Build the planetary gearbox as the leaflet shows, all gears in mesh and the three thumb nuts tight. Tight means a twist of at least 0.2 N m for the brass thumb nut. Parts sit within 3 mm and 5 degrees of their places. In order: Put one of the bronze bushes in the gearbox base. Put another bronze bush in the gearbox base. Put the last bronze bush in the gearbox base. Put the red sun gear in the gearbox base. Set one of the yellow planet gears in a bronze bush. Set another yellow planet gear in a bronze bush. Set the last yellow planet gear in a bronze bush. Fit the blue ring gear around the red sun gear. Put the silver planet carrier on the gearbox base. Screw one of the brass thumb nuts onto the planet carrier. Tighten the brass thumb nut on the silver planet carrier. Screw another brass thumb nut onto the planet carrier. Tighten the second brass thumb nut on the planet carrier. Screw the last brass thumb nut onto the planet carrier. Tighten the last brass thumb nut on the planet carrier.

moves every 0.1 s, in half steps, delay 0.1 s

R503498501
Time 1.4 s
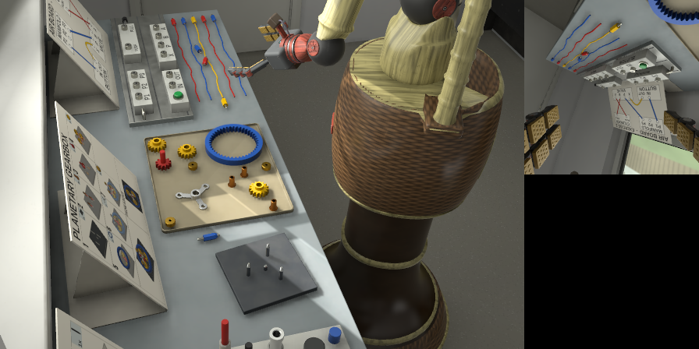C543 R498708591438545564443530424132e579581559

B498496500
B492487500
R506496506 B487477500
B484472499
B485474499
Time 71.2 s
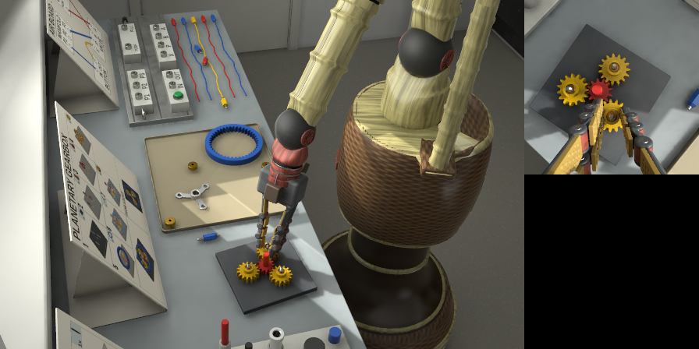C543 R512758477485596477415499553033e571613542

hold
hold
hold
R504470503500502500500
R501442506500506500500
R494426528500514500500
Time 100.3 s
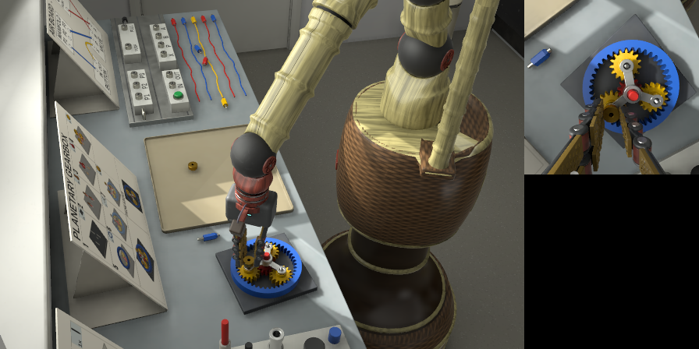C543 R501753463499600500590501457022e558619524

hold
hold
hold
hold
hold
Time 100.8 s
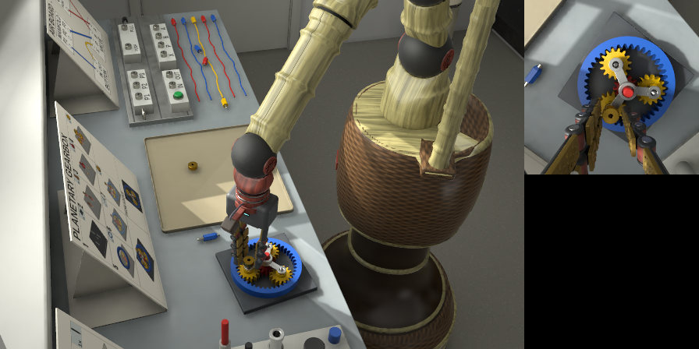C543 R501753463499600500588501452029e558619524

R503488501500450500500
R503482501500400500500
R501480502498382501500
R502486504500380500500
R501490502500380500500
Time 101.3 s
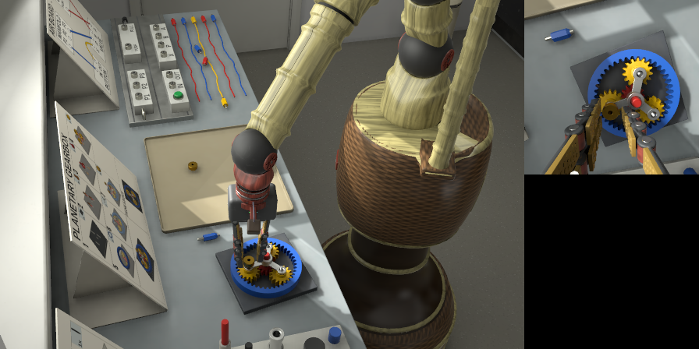C543 R501750464499600500596501529029e559617525

R503494501500380500500
R503496501500382500500
R503496501500382500500
R501496502500382500500
R502496504500380500500
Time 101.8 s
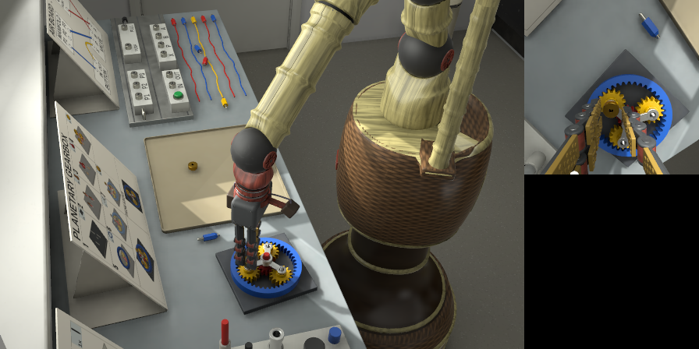C543 R501750463500600500506500600029e559617525

R502498504500380500500
R503498501498382501500
R503496501498382501500
R501496502501380502500
R501496502501380502500
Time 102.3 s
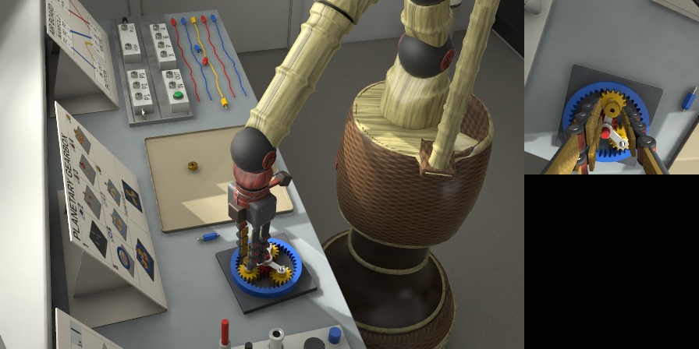C543 R501750463500600500419500559029e559617525

R503496501500382500500
R504496503500382500500
R502496504500382500500
R503496501498382501500
R503496501498380501500
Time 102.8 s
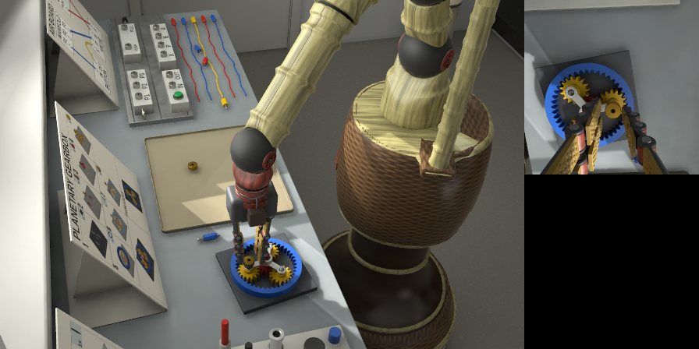C543 R501750463500600500411500454029e559617525

R503498501501380502500
R501500502501386502500
R501506502500408500500
R502512504500432500500
R503510501498446501500
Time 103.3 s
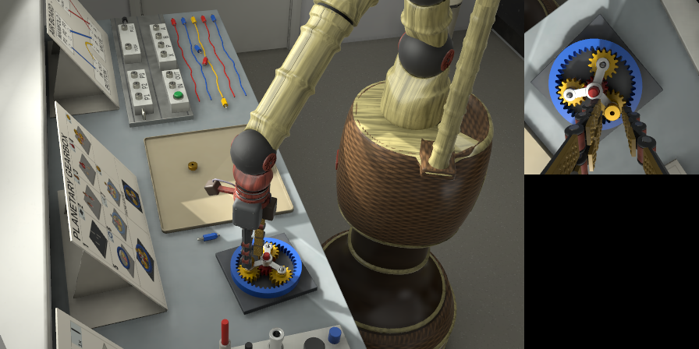C543 R501752463500600500483500402029e558618524

R503504501498452501471
R503498501500470500500
R502498504500488500500
hold
hold
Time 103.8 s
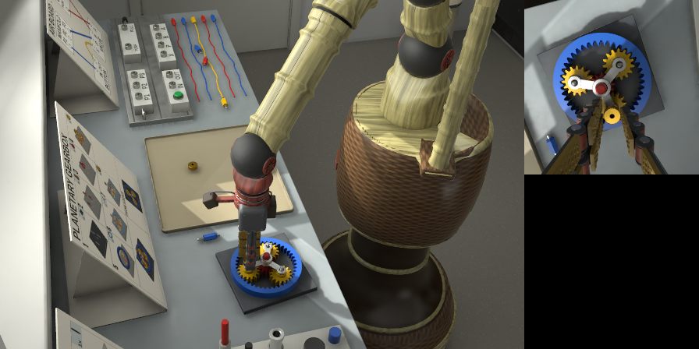C543 R501753463500600500507500400023e558619524

R502496504
hold
hold
R502496504500510500500
R502496504500550500500
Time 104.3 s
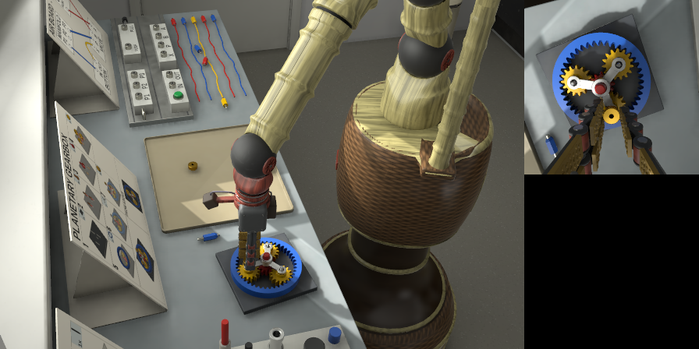C543 R501753463500600500504500400022e558619524

R502496504500594500500
R502496504500614500500
R502496504500618500500
R503496505500620500500
R503496505500622500500
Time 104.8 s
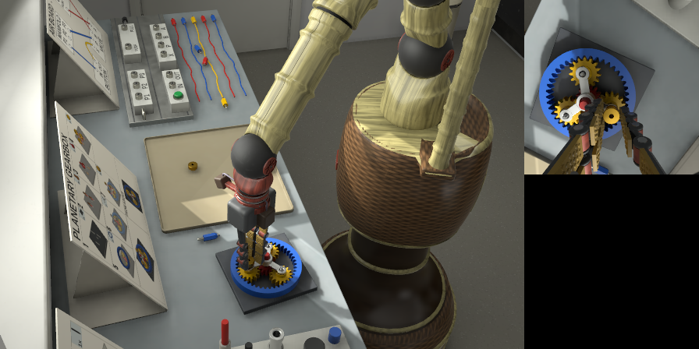C543 R501753463499600500413499450022e558619524

R503496505499620498500
R504496507499620498500
R506496506502620499500
R506496506502620499500
R506496506501620497500
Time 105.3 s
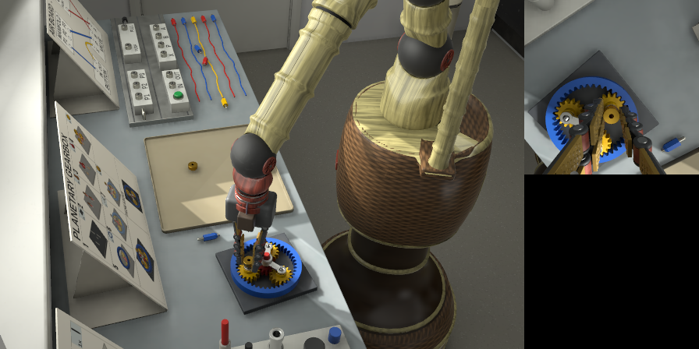C543 R501753463499600499411499545022e558618524

R507496505501620497500
R507496505501620497500
R507496505501622497500
R509496504499622498500
R508496503499620498500
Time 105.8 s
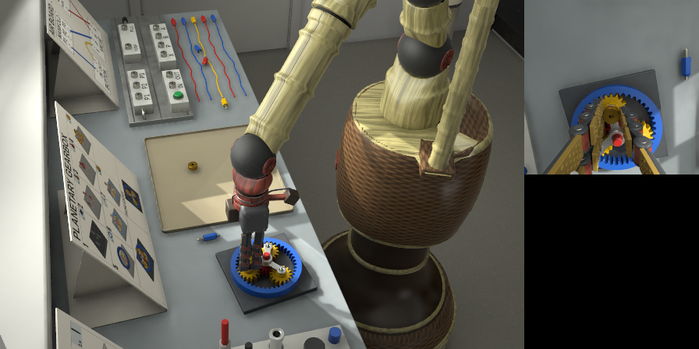C543 R501753463498600500500500600022e558618524

R508496503498620496500
R508496503498620496500
R507496501499620498500
R507496501499620498500
R507496501499620498500
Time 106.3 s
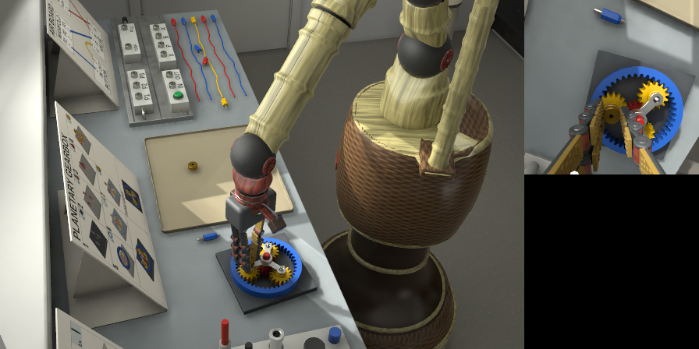C543 R501753464499600500593501536022e558618524

R506496499499620498500
R504496500499620498500
R504496500499612498510
R504496500500572500507
R504496500500528500500
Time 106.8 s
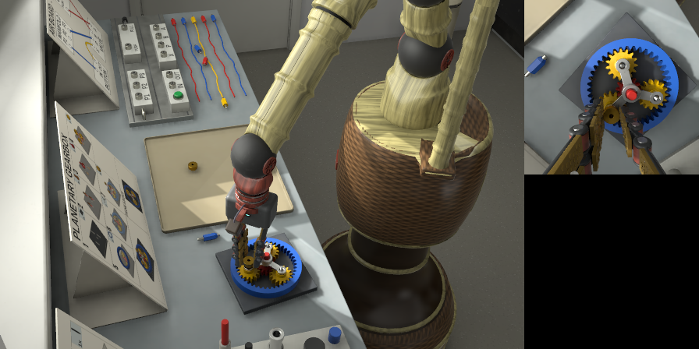C543 R501753463499600500589501454022e558619524

hold
R503496501
hold
hold
hold
hold
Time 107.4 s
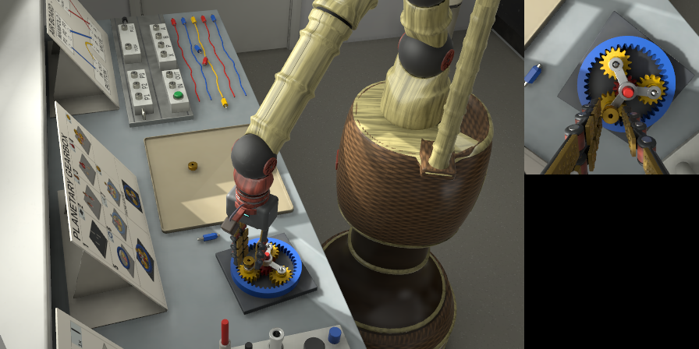C543 R501753463499600500588500452029e558619524

R503486501500450500500
R503478501500400500500
R503478501498382501500
R502486504500380500500
R501492502500380500500
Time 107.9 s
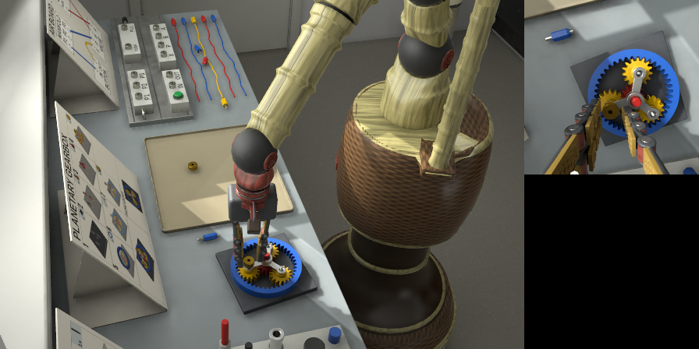C543 R501750463499600500596501530029e559617525

R501496502500382500500
R503498501500382500500
R503496501500380500500
R503496501500380500500
R502496504500382500500
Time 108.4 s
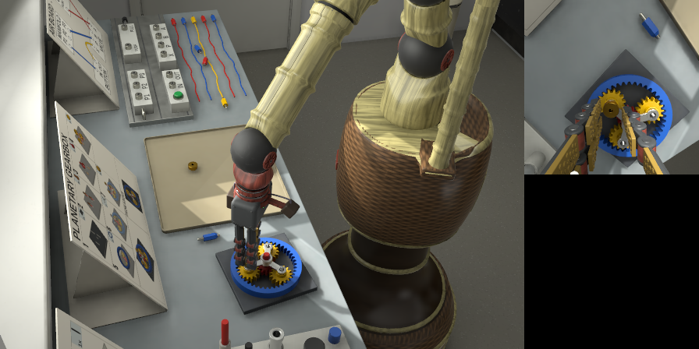C543 R501750463500600500516500599029e559617525

R502496504500382500500
R501496502498380501500
R503496501498380501500
R503496501501382502500
R503496501501382502500
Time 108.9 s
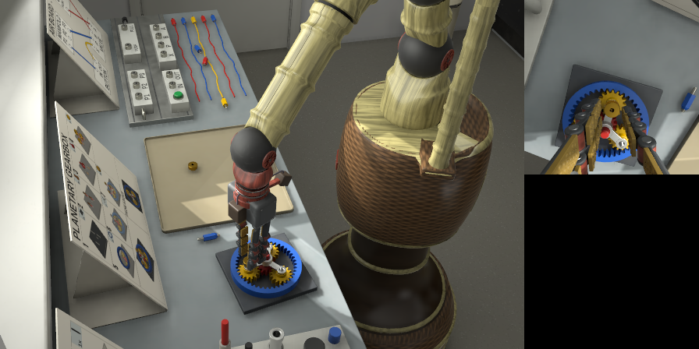C543 R501750463500600500419500559029e559617525

R501496502500382500500
R501496502500382500500
R501496502500380500500
R503496501498380501500
R503496501498382501500
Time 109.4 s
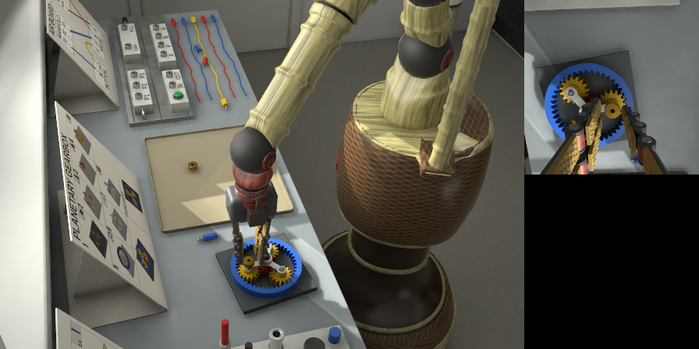C543 R501750463500600500411500454029e559617525

R504498503501382502500
R504500503501386502500
R503506501500408500500
R501512502500432500500
R501512502498444501500
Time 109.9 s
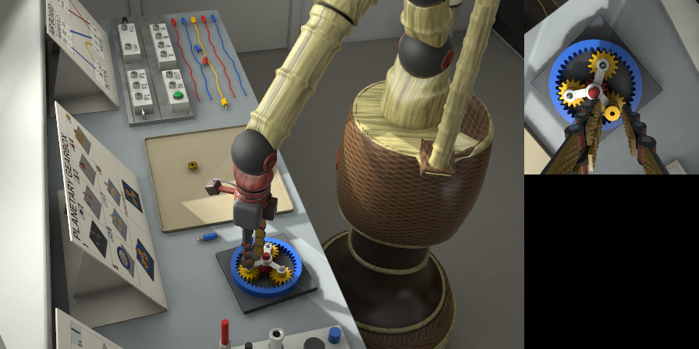C543 R501752463500600500482500402029e558618524

R501506502498450501471
R501498502500470500500
R504496503500490500500
hold
hold
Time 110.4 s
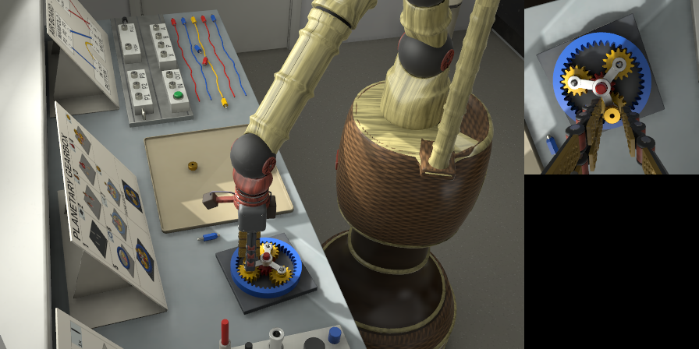C543 R501753463500600500506500400023e558618524

R502496504
hold
hold
R502496504500508500500
R502496504500548500500
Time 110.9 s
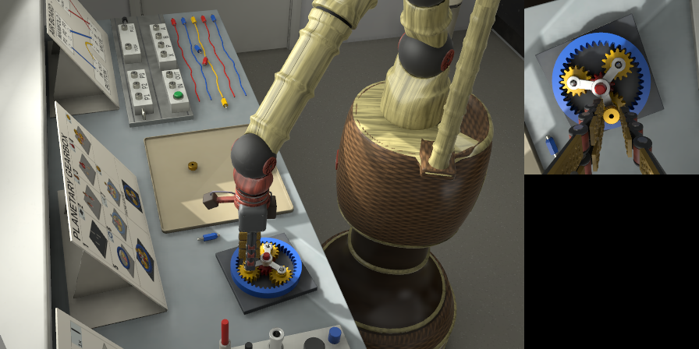C543 R501753463500600499504500400022e558618524

R502496504500594500500
R502496504500616500500
R502496504500618500500
R503496505500620500500
R503496505499620498500
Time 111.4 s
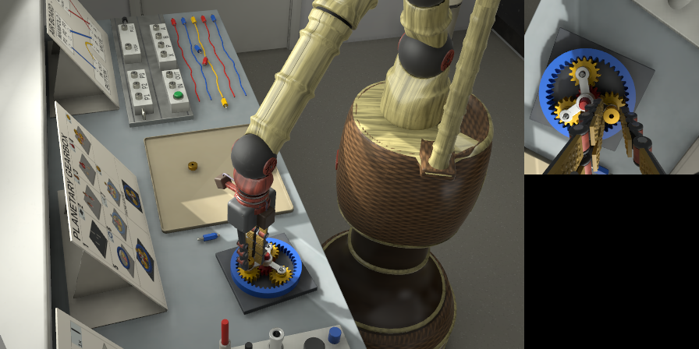C543 R501753463499600500419499441022e558618524

R503496505499620498500
R504496507502620499500
R506496506502620499500
R506496506501620497500
R506496506501620497500
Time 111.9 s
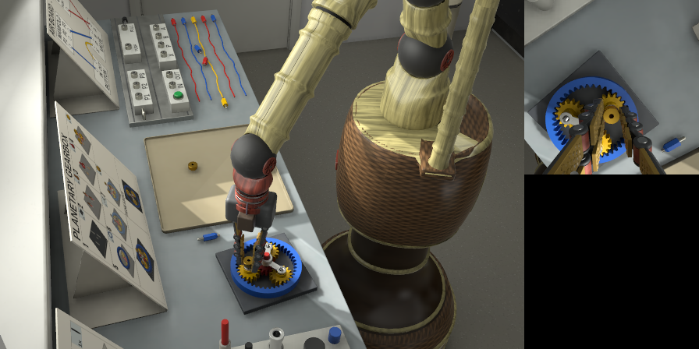C543 R501753463499600499411500545022e558618524

R507496505501620497500
R507496505501620497500
R507496505501620497500
R509496504499620498500
R508496503499620498500
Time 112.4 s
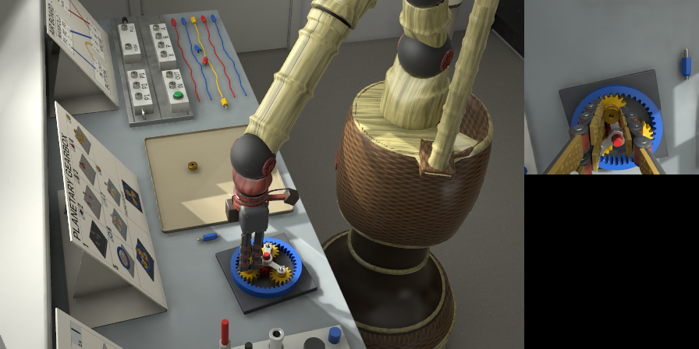C543 R501753463499600500500500600022e558618524

R508496503499620498500
R508496503498620496500
R507496501499620498500
R507496501499620498500
R507496501499620498500
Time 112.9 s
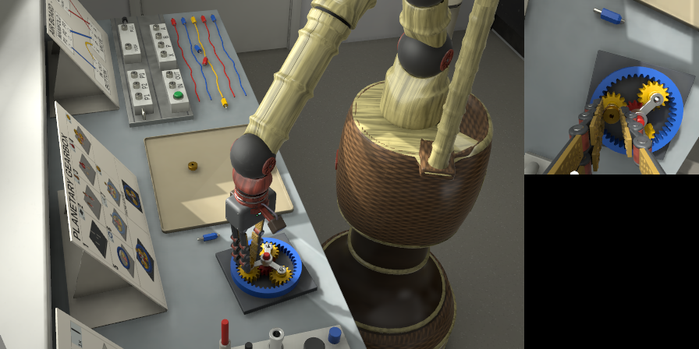C543 R501753464499600500589501546022e558618524

R506496499499620498500
R504496500499620498500
R504496500499612498510
R504496500500572500507
hold
